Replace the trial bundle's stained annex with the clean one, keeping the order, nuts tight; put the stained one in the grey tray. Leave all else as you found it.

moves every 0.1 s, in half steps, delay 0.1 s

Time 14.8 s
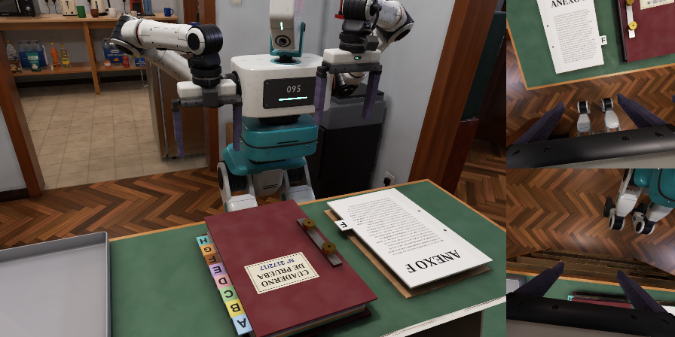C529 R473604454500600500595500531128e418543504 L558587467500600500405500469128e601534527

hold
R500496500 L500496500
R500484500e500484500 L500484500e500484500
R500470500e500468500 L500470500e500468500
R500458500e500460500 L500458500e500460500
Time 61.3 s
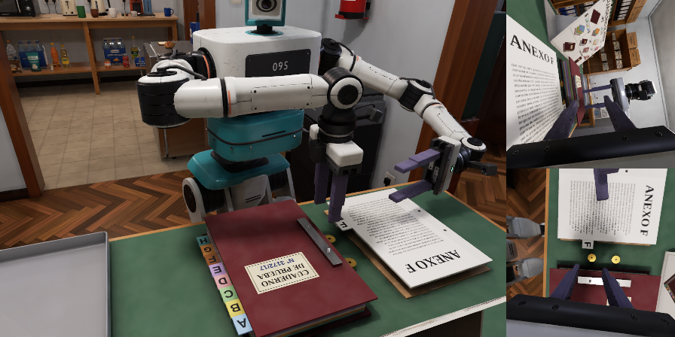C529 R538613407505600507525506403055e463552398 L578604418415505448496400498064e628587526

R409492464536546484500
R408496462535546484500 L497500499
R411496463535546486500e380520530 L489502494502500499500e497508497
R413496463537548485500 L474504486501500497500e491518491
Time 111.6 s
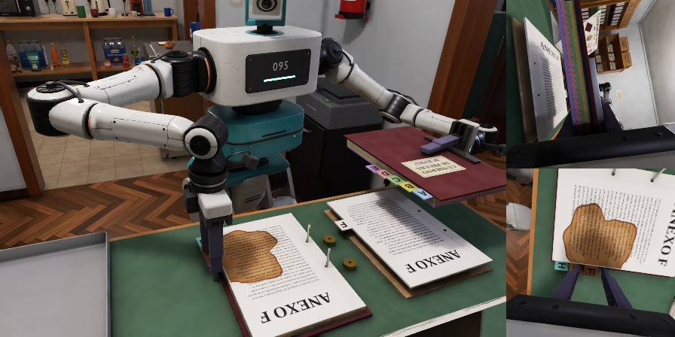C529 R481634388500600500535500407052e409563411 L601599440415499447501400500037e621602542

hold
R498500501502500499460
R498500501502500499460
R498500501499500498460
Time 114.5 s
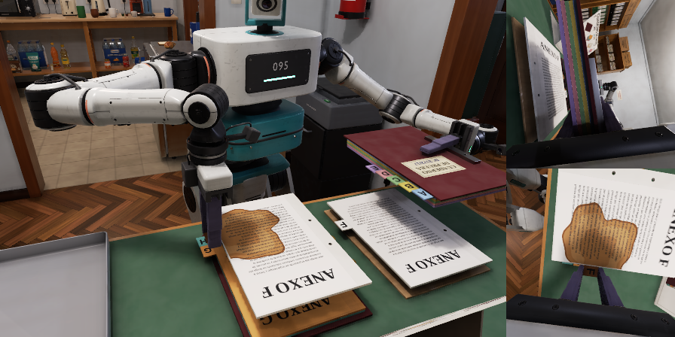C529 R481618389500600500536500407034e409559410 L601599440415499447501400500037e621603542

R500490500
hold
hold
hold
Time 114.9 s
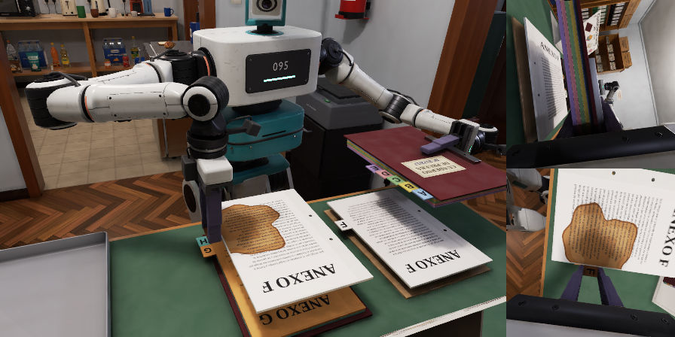C529 R481616388500600500536500407034e410559410 L601599440415499447501400500037e621603542

hold
R498498501498500496500
Re495492504
hold
R501498502
hold
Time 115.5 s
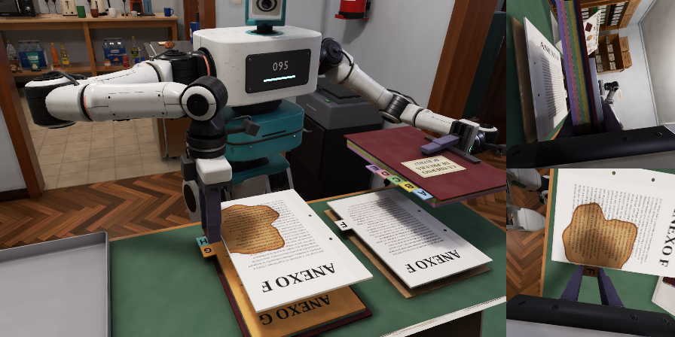C529 R481616388500600500536500407034e409558410 L601599440415499447501400500037e621603542

R488498497
R471496494
R444496488501502497500
R421496481
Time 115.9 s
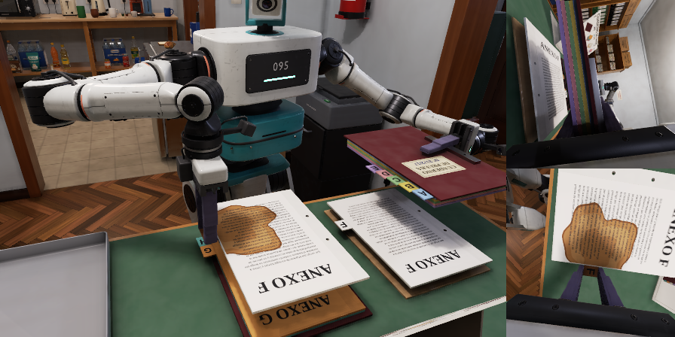C529 R477616387500600500536500407034e404559414 L601599440415499447501400500037e621603542

R406500477
R399504476
R398508474
R398508474
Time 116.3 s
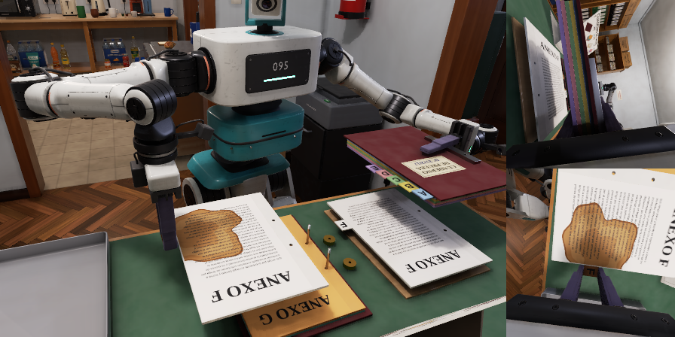C529 R456617382501600500535500406034e392560426 L601599440415499447501400500037e621603542

R398508474
R396510475
R396510475497504499500
R398508474e479506531
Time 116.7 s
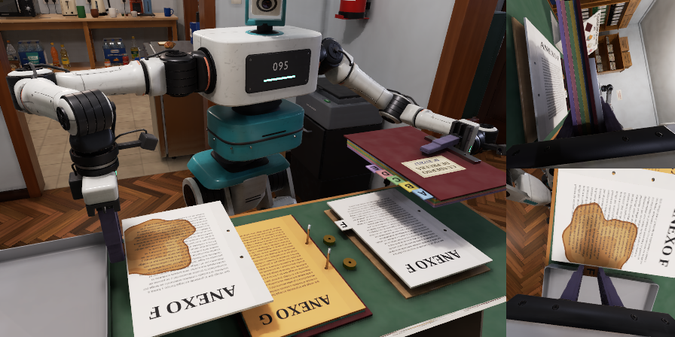C529 R433620376501600501535500406034e386560436 L601599440415499447501400500037e621603542

R398508474e485508524
R398510474e489504518
R398510474e492500512
R398510474500502500500e496500506
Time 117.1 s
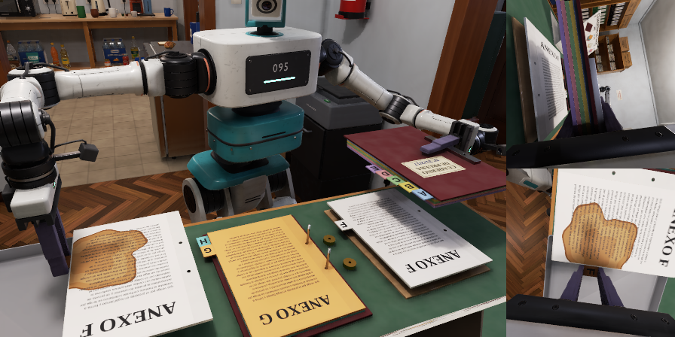C529 R410622370501600500534500406034e383561440 L601599440415499447501400500037e621603542

R396510475e500500500
R398510474e501498493
R403510476e507498486
R410510477497502499500e511500480
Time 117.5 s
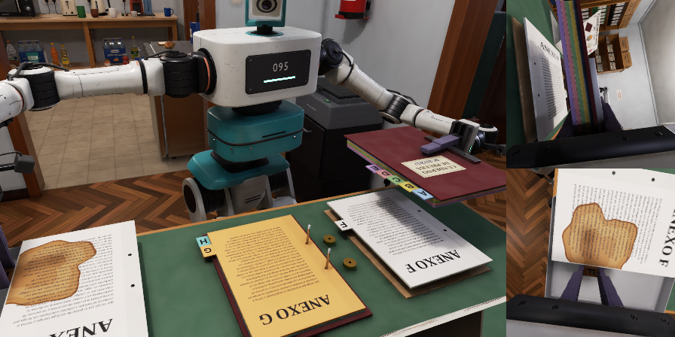C529 R390624365501600501533500406034e384561439 L601599440415499447501400500037e621603542

R430508481
R454504486
R479500492
R495498498
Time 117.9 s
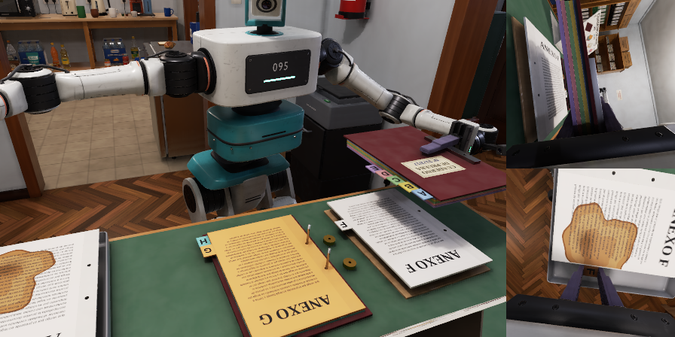C529 R373626361501600500533500405034e386561435 L600599440415499447501400500037e621603542

hold
hold
hold
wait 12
R498510501
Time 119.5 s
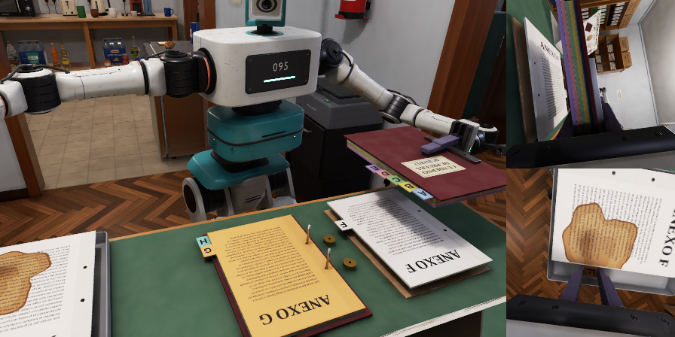C529 R373626361500600500533500405034e386561435 L601599440415499447501400500037e621603542

R497522499
R499532498501500497500
R499536498
R499532498
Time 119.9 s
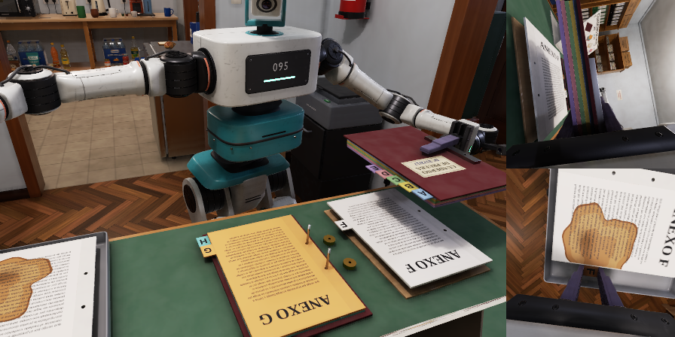C529 R373631360501600501533500405034e387561434 L601599440415499447501400500037e621603542

R500526500500498500519
R500514500
R501504502501500497500
hold
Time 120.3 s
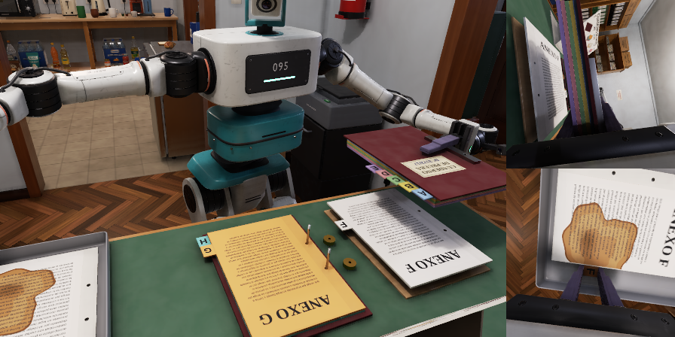C529 R373637360500600501533501406044e388561432 L601599440415499447501400500037e621603542

R498500501
hold
hold
hold
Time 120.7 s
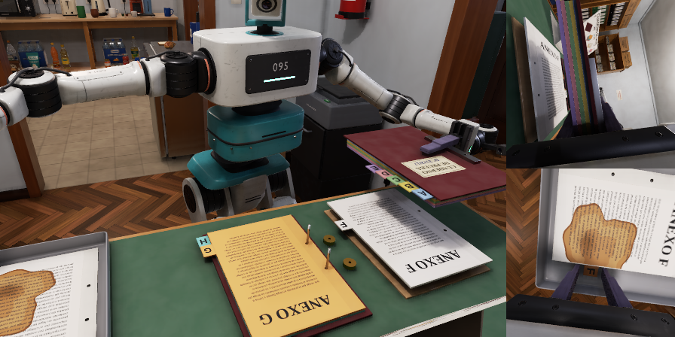C529 R373637360501600501533501406053e388561432 L601599440415499447501400500037e621603542

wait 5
R501484502
R503466503
R509440505
R519422507
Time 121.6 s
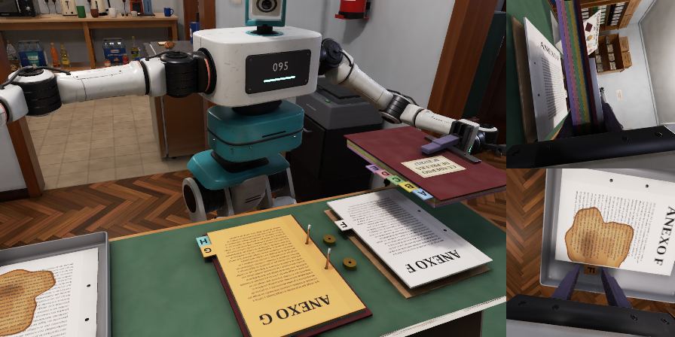C529 R374629360501600501533501406053e387561434 L601599440415499447501400500037e621603542

R544426515
R570442523
R588468528
R595490531e489508520 Le498502496
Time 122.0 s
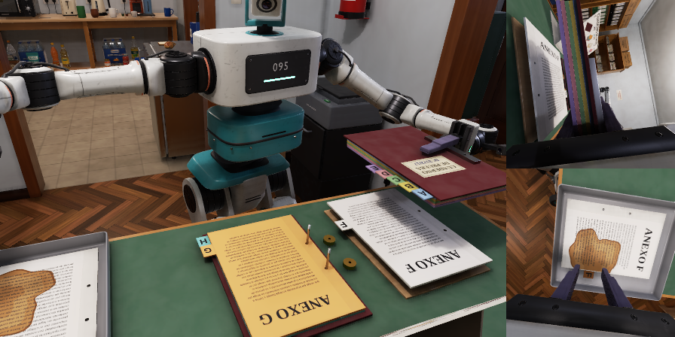C529 R386617364501600501533500406053e385560437 L601599440415499447501400500037e621603542

R601500533
R603500533
R602502535501498497500
R602502535
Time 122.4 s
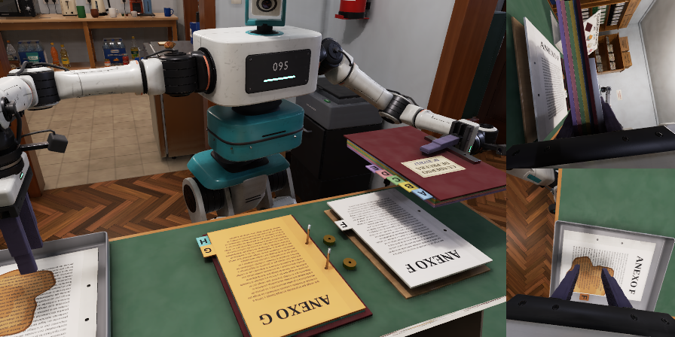C529 R410616371500600500533500406053e383561441 L601599440415499447501400500037e621603542

R603500533
R603500533
R603500534
R601500533
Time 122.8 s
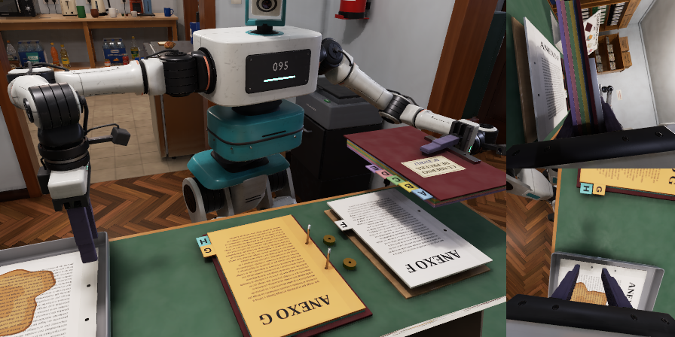C529 R433616379501600500534500406053e386560436 L601599440415499447501400500037e621603542

R601500533500500500500
R601500533
R601500533
R600500532501498497500
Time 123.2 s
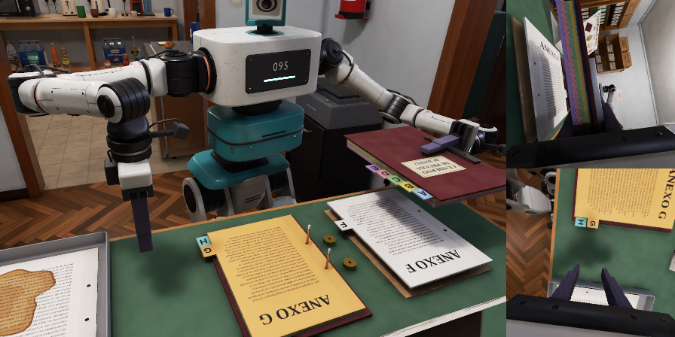C529 R456616386500600500533500406053e393560426 L601599440415499447501400500037e621603542

R598500532e550490446 Le499502498
R598500532
R600498532
R601500533
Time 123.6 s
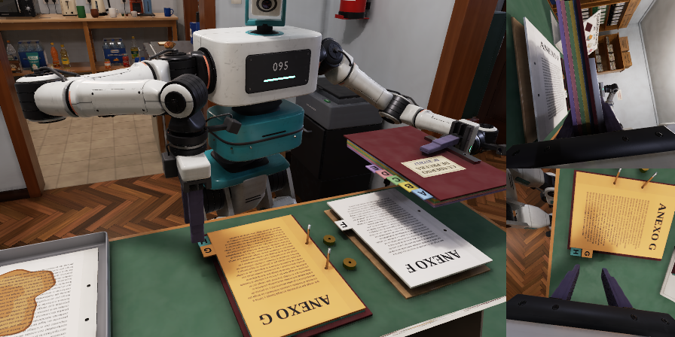C529 R475616392500600500534500406053e402558416 L601599440415499447501400500037e621603541

R601498533
R600498532
R598498532e589488460
R598498532e594486466
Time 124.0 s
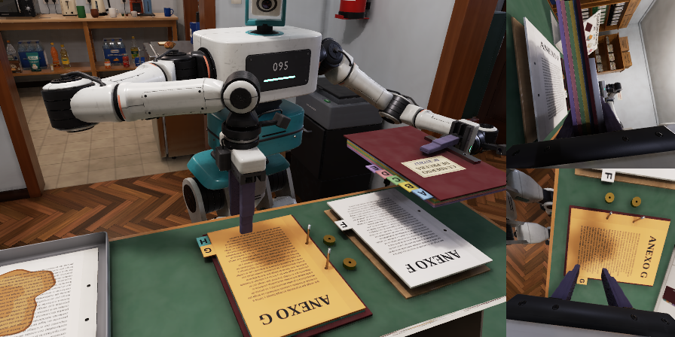C529 R500616400500600501534501406053e425556402 L601599440415499447501400500037e621603542

R600498532
R600500532499498498500
R600498532
R599498534
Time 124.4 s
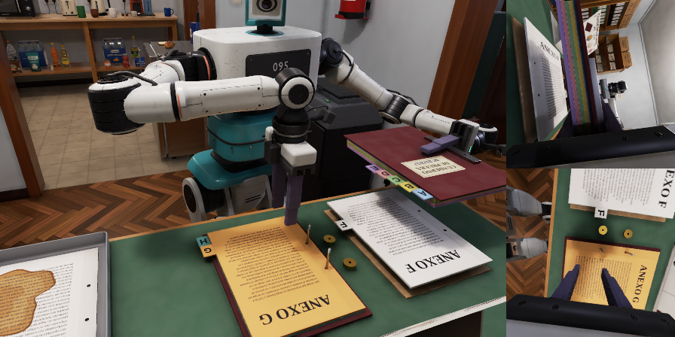C529 R523616407500600500535500406053e448555397 L601599440415499447501400500037e621603542

R599500534
R598504532
R589516528
R577530524
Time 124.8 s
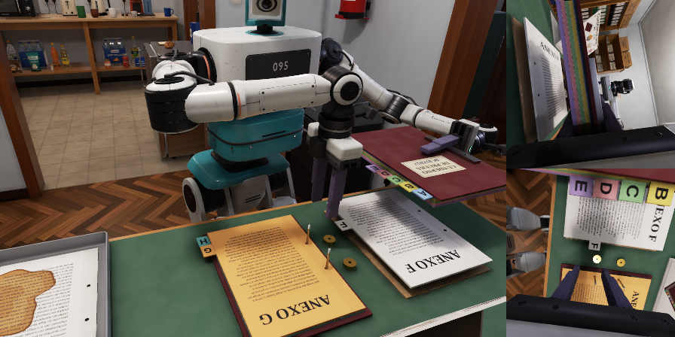C529 R544618414500600500535500406053e471555399 L601599440415499447501400500037e621603542

R551532516
R528526509
R512514503
hold
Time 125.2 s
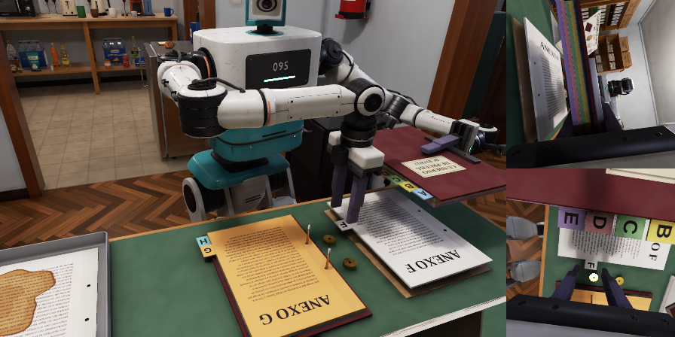C529 R552623416500600500535500406053e479558401 L601599440415499447501400500037e621603542

hold
hold
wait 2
R496498502
hold
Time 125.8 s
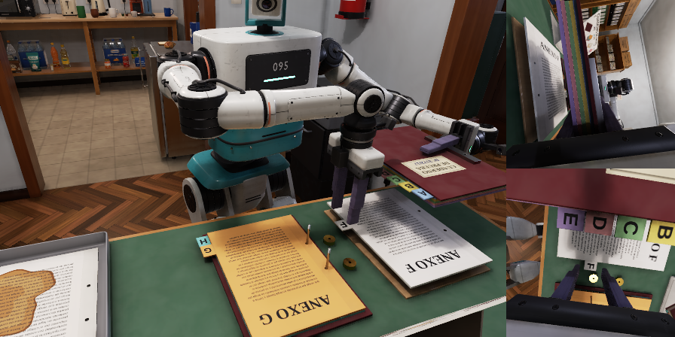C529 R552623416501600500535500406053e478558401 L601599440415499447501400500037e621603542

hold
hold
hold
hold
hold
R498500501
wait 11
R500508500
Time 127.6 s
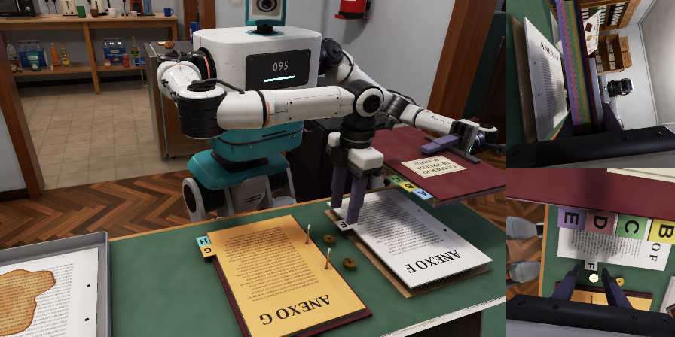C529 R552623416501600500535500406053e478558401 L601599440415499447501400500037e621603542

R501518502
R501528502
R503532501
R503528501498500501500
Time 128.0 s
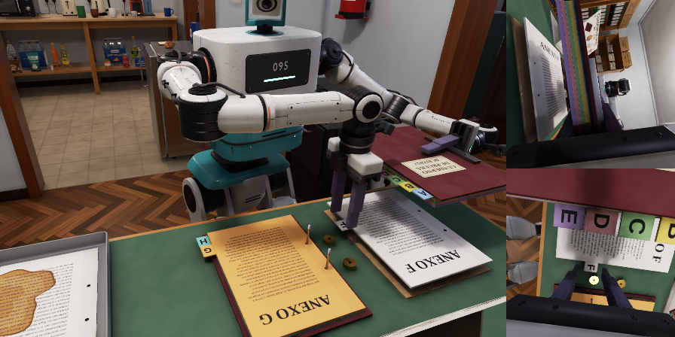C529 R552628416501600500535500406053e478561401 L601599440415499447501400500037e621603542

R501522502
hold
R498502501
hold
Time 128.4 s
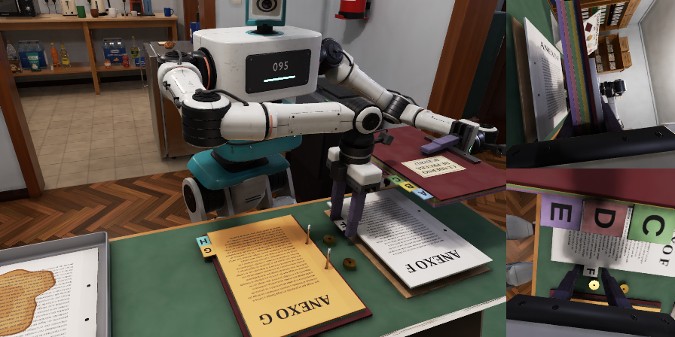C529 R553632416500600499535499406053e479562401 L601599440415499447501400500037e621603542

R498500501500500500460
R501498502500500500460
R501498502500500500460
hold
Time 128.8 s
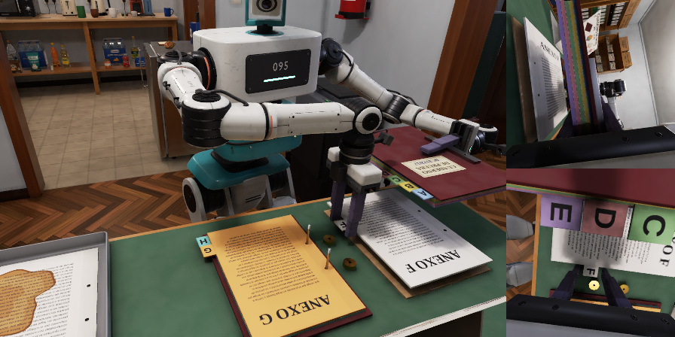C529 R553632416500600499535500406053e479562401 L601599440415499447501400500037e621603542

hold
R498500501500500500462
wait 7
R498486501
R493472499e495478498 Le499502498
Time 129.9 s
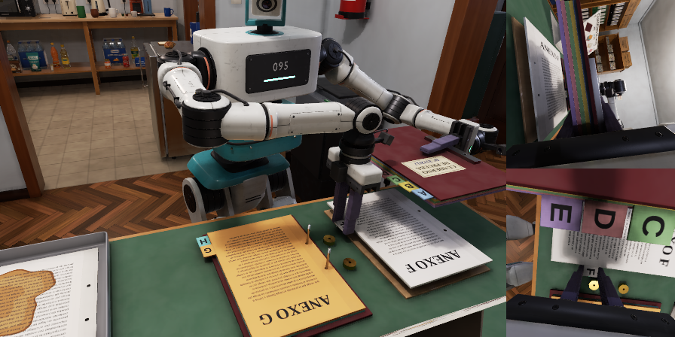C529 R553632416500600499535500406034e479562401 L601599440415499447501400500037e621603542

R484456494
R466448487500498496500
R442444478
R423448471
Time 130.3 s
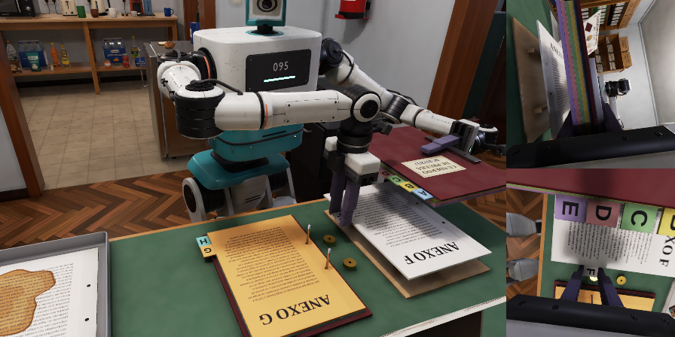C529 R547623414500600500536500407034e471556399 L601599440415499447501400500037e621603542

R410464466
R402484463
R399496460
R399500462
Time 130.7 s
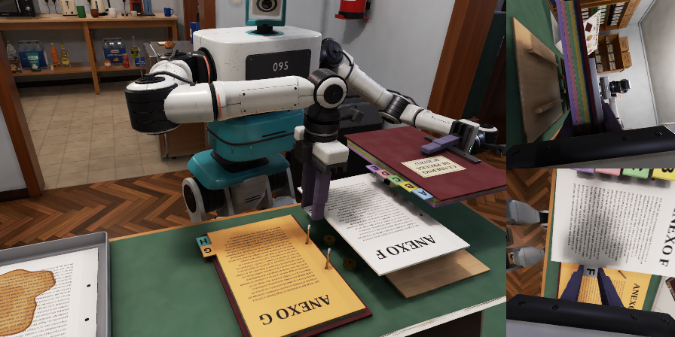C529 R527617406501600500536500407034e449555397 L601599440415499447501400500037e621603542

R399500462
R398498463
R398498463
R399500462
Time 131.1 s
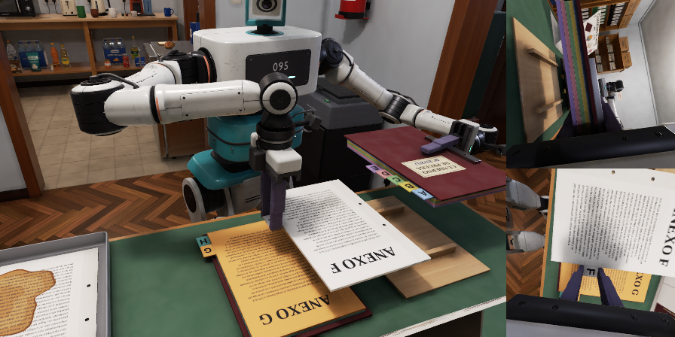C529 R505617398501600500536500407034e427557401 L601599440415499447501400500037e621603542

R405500464e414502539
R413498467e430496538
R435498477
R458498486
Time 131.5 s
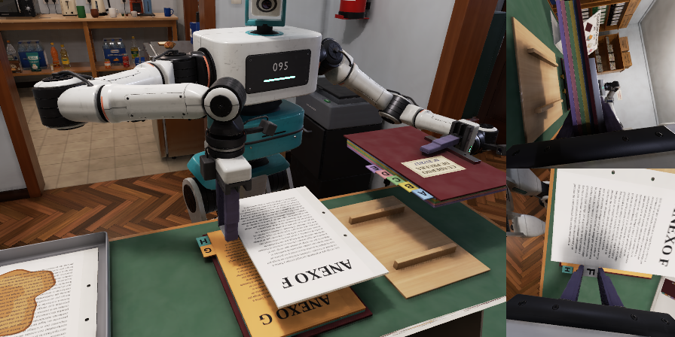C529 R486617391500600500536500407034e413557408 L601599440415499447501400500037e621603542

R481498493
R494498496
hold
hold
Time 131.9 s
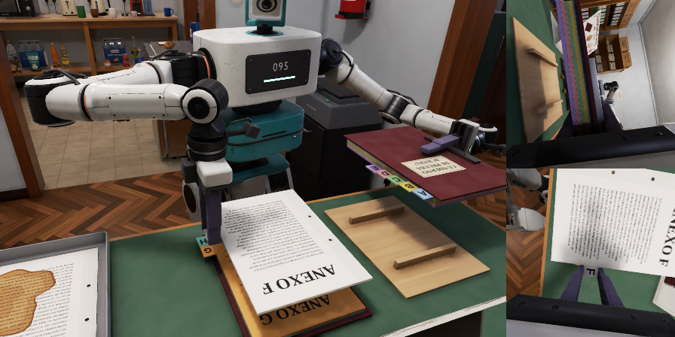C529 R481617388500600500536500407034e409558410 L601599440415499447501400500037e621603542

R501498502
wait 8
R498498501500500496500
hold
hold
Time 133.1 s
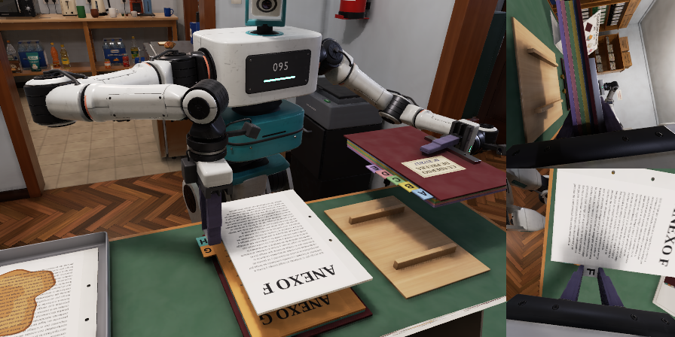C529 R481617388500600500536500407034e409558411 L601599440415499447501400500037e621603542

R503506501497502499500
R503516503
R501520502
R501520502
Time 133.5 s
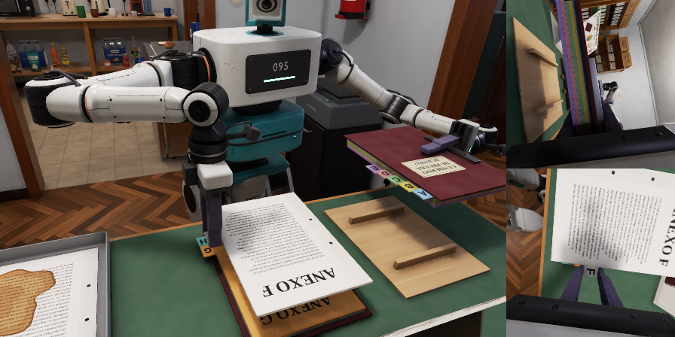C529 R481620389500600499535499406034e409559410 L601599440415499447501400500037e621603542

R500522500
R501528502499500498500
R500538500
R498544501
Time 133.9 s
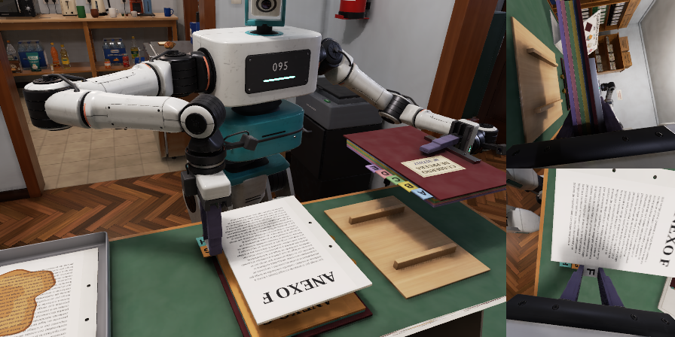C529 R481626388503600500535499406034e408560411 L600599440415499447501400500037e621603542

R498538501
R501528502
R500512500
hold
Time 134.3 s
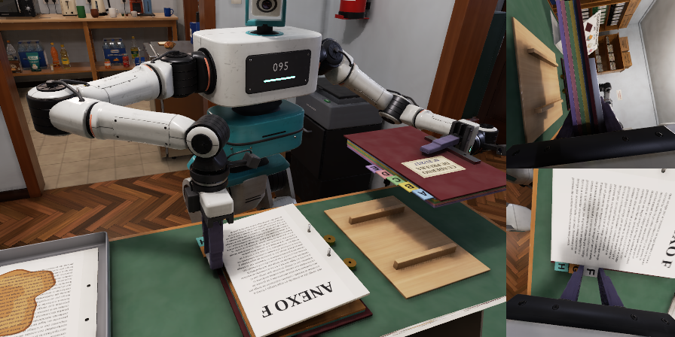C529 R481634388501600499535499406034e409562411 L601599440415499447501400500037e621603542

hold
R501496502499500498500
hold
hold
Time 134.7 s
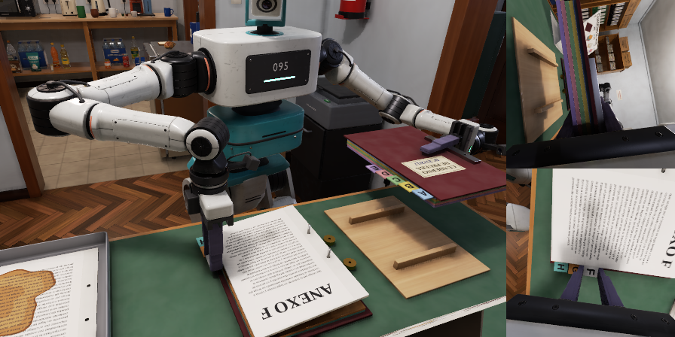C529 R481634388500600499535499406034e409562411 L601599440415499447501400500037e621603542

hold
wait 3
R500484500498500501500
R498472501499500503500
R498462501497500503500
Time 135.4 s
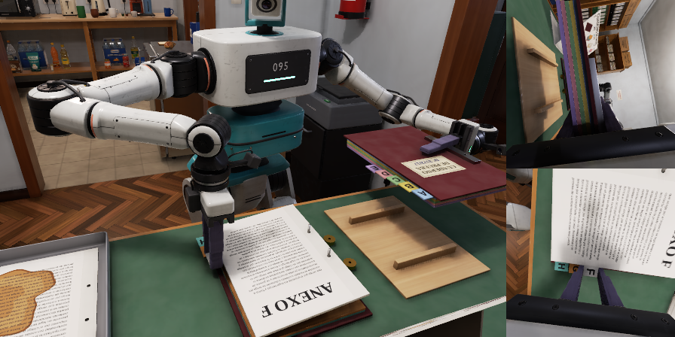C529 R481631388498600498535499406034e410561410 L601599440415499447501400500037e621603542

R498458501498500505500
R498456501498500505500
R499456498498500505500
R498460501498500505500
